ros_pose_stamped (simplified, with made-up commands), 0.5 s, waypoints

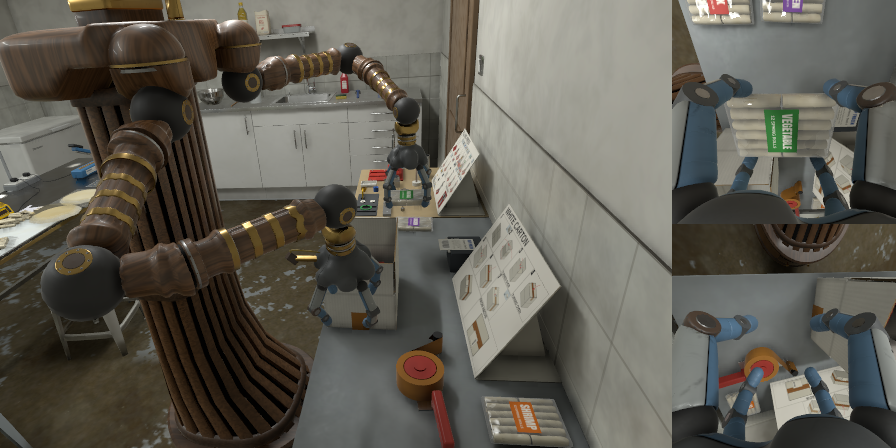R 484 -325 962, 0 26 -97, 70 69 18, 104, tips 0 -62 179, 62 0 179, 0 62 179, -62 0 179. L 603 254 989, 1 0 -100, 70 71 1, 150, tips 0 84 179, 76 6 179, -6 -85 181, -83 -6 179. Base. Camera 629 -1102 1544, -18 88 -43, 98 17 -7
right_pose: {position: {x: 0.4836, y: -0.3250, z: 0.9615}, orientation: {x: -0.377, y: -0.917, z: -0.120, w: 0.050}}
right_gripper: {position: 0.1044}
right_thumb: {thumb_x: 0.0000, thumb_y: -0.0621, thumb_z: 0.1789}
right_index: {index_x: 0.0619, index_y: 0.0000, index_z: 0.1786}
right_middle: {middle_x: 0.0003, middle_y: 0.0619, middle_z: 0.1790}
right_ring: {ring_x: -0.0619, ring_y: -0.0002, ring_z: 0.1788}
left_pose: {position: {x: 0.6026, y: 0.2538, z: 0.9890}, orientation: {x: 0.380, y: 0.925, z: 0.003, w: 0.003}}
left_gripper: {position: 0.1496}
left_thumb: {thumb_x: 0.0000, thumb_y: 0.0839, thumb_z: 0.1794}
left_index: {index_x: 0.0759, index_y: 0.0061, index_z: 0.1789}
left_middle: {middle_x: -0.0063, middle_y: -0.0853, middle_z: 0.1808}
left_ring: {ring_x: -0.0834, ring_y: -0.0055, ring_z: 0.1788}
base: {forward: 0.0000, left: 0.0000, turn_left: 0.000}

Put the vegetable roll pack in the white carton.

right_pose: {position: {x: 0.4840, y: -0.3255, z: 0.9610}, orientation: {x: -0.379, y: -0.916, z: -0.120, w: 0.049}}
right_thumb: {thumb_x: 0.0000, thumb_y: -0.0619, thumb_z: 0.1788}
right_index: {index_x: 0.0617, index_y: 0.0000, index_z: 0.1787}
right_middle: {middle_x: 0.0003, middle_y: 0.0619, middle_z: 0.1789}
right_ring: {ring_x: -0.0617, ring_y: -0.0002, ring_z: 0.1787}
left_pose: {position: {x: 0.5593, y: 0.1325, z: 1.0183}, orientation: {x: 0.383, y: 0.924, z: 0.000, w: -0.001}}
left_gripper: {position: 0.1345}
left_thumb: {thumb_x: -0.0010, thumb_y: 0.0548, thumb_z: 0.1774}
left_index: {index_x: 0.0339, index_y: -0.0205, index_z: 0.1690}
left_middle: {middle_x: 0.0128, middle_y: -0.0459, middle_z: 0.1778}
left_ring: {ring_x: -0.0334, ring_y: 0.0245, ring_z: 0.1678}
base: {forward: -0.0004, left: 0.0001, turn_left: 0.001}
